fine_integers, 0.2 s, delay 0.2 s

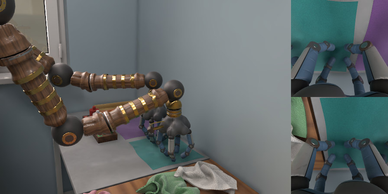R 672 -399 804, 10 -2 -99, 85 52 8, 45, tips 0 -32 179, 32 0 179, 0 32 179, -32 0 179. L 715 -233 803, 10 -2 -99, -52 85 -7, 45, tips 0 32 179, 32 0 179, 0 -32 179, -32 0 179. Base. Camera -47 -1023 1341, 63 72 -30, 76 -65 3
67220,-39912,80373,14870,26508,448,4504,0,-3241,17874,3217,-10,17852,7,3222,17902,-3207,16,17900,71506,-23344,80301,-8237,29327,-645,4472,0,3228,17915,3222,14,17908,-4,-3205,17878,-3199,-10,17875,0,0,0

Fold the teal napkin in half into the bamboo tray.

67148,-39905,79798,14869,26503,452,4511,0,-3184,17874,3229,-10,17849,7,3275,17899,-3146,16,17898,71471,-23273,79812,-8236,29319,-668,4446,0,3164,17915,3234,14,17904,-4,-3216,17874,-3211,-10,17871,-7,5,0
